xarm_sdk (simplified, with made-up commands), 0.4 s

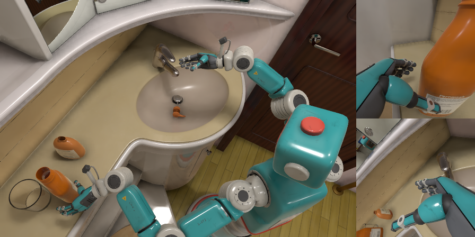R 438 187 1113, -15 98 -11, 88 8 -46, 63, tips 10 -8 81, 14 69 82, 3 70 83, -8 70 80, -19 69 68. L 205 597 939, 52 65 -55, 78 -63 0, 63, tips 10 8 81, 14 -69 82, 2 -69 83, -9 -69 81, -18 -68 68. Camera 6 412 1630, 44 -24 -87, -31 -94 10
right.set_servo_cartesian([438.3, 187.0, 1112.8, -103.6, -61.6, 20.7])
right.set_gripper_position(850)
right.move_thumb(9.8, -7.6, 81.3)
right.move_index(13.9, 69.4, 82.1)
right.move_middle(2.6, 69.8, 82.7)
right.move_ring(-8.3, 70.1, 80.3)
right.move_little(-18.6, 68.6, 67.6)
left.set_servo_cartesian([204.8, 596.5, 939.1, 179.9, -56.3, 51.2])
left.set_gripper_position(850)
left.move_thumb(10.2, 8.5, 81.0)
left.move_index(14.4, -68.9, 81.7)
left.move_middle(2.5, -69.0, 82.5)
left.move_ring(-8.7, -69.2, 80.5)
left.move_little(-18.2, -67.7, 68.1)

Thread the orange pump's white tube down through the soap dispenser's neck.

right.set_servo_cartesian([437.9, 186.9, 1112.7, -103.7, -61.6, 20.7])
left.set_servo_cartesian([195.0, 557.4, 951.0, 174.4, -55.3, 52.0])
left.move_thumb(9.8, 8.9, 81.2)
left.move_index(14.4, -69.5, 81.5)
left.move_middle(2.5, -69.7, 82.4)
left.move_ring(-8.6, -70.0, 80.5)
left.move_little(-18.1, -68.4, 68.2)
